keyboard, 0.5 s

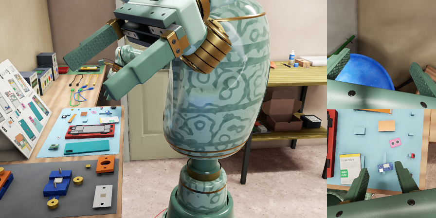R -252 443 1261, -40 90 -17, -38 0 92, 49. L -76 80 313, -72 50 -49, -57 -2 82, 110. Base. Camera 531, 0 37 93, 100 -1 0

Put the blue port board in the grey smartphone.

R> a8 f46 x1
